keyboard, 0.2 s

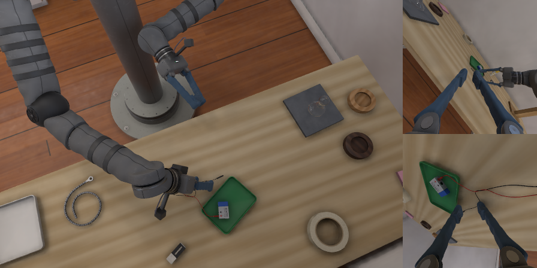R -14 885 139, 49 87 9, -85 45 29, 39. L -25 811 383, 57 25 -78, -53 -62 -58, 15. Camera 914, -2 95 32, 100 2 0

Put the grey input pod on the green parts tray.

R> a4 w13
